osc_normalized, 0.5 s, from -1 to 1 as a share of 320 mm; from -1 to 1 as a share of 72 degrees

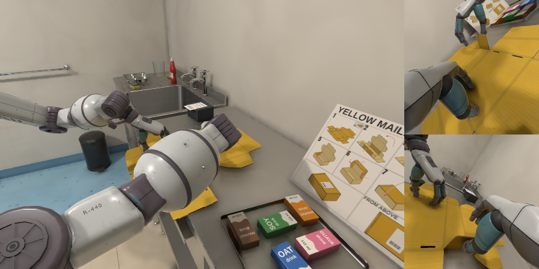R 892 -94 89, 15 34 -93, 35 86 37, 62, tips 21 16 154, 30 99 155, 6 99 154. L 739 86 24, 12 1 -99, -93 35 -11, 53, tips 22 -22 153, 29 -94 154, 6 -96 154. Base. Camera 579 -737 523, 36 81 -46, 91 -41 -2

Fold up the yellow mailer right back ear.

[-0.009, 0.172, -0.132, -0.149, 0.049, 0.104, -0.02, 0.001, 0.004, 0.000, 0.000, 0.000, 0.000, 0.000, 0.000, 0.000, 0.003, 0.002, -0.001, -0.002, 0.091, 0.006, 0.07, 0.000, 0.000, 0.000, 0.000, 0.000, 0.000, 0.000, 0.000, 0.000, 0.000, 0.000, 0.000]
